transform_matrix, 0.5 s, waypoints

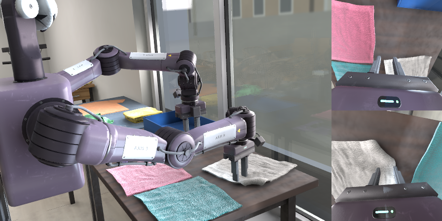R 662 -35 25, 0 0 -100, -97 -24 0, 37. L 611 184 131, 0 0 -100, 100 0 0, 34. Base. Camera -5 -877 544, 42 87 -25, 89 -45 -8
right matrix: 0.237 -0.972 0.003 0.662 -0.972 -0.237 -0.004 -0.035 0.004 -0.002 -1.000 0.025; gripper: 0.037
left matrix: -0.002 1.000 0.001 0.611 1.000 0.002 0.000 0.184 0.000 0.001 -1.000 0.131; gripper: 0.034
base: 0.000 0.000 0.000

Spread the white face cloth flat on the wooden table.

right matrix: 0.236 -0.972 0.000 0.658 -0.972 -0.236 0.003 -0.036 -0.003 0.000 -1.000 0.015; gripper: 0.027
left matrix: -0.001 1.000 0.001 0.611 1.000 0.001 0.000 0.184 0.000 0.001 -1.000 0.131; gripper: 0.035
